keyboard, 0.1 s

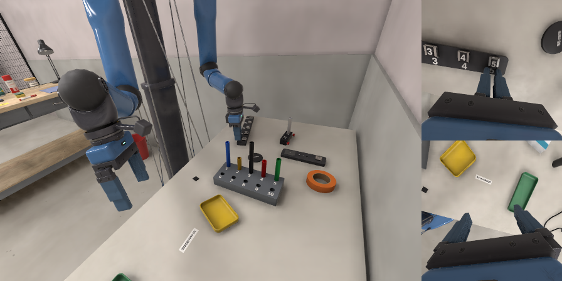R -202 296 306, 18 97 -17, -1 -17 -99, 94. L 87 456 768, 7 100 -2, -31 0 -95, 12. Base. Camera 486, -5 52 85, 100 9 0

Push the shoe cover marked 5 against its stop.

L> d2 r1 s1
